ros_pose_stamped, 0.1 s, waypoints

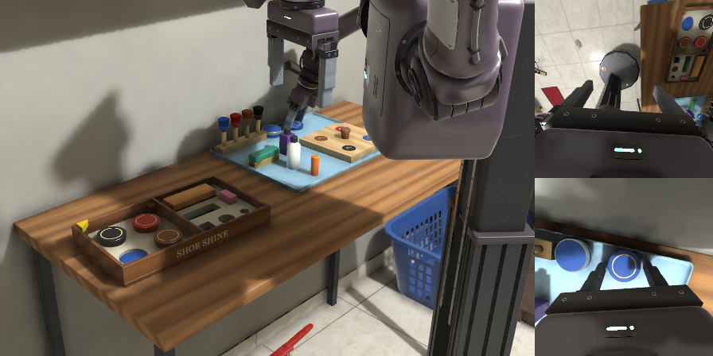R 197 -736 20, 27 -16 -95, -51 -86 0, 68. L 271 130 418, 0 0 -100, 52 -85 0, 110. Base. Camera 366 1067 734, -5 -89 -44, -100 5 1
right_pose: {position: {x: 0.1973, y: -0.7365, z: 0.0199}, orientation: {x: 0.951, y: -0.264, z: 0.154, w: 0.042}}
right_gripper: {position: 0.0685}
left_pose: {position: {x: 0.2714, y: 0.1301, z: 0.4183}, orientation: {x: 0.962, y: 0.272, z: -0.001, w: 0.000}}
left_gripper: {position: 0.1100}
base: {forward: 0.0000, left: 0.0000, turn_left: 0.000}

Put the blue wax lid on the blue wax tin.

right_pose: {position: {x: 0.1971, y: -0.7361, z: 0.0198}, orientation: {x: 0.951, y: -0.264, z: 0.154, w: 0.042}}
right_gripper: {position: 0.0211}
left_pose: {position: {x: 0.2711, y: 0.1300, z: 0.4184}, orientation: {x: 0.963, y: 0.269, z: -0.002, w: -0.001}}
base: {forward: -0.0004, left: -0.0003, turn_left: 0.001}
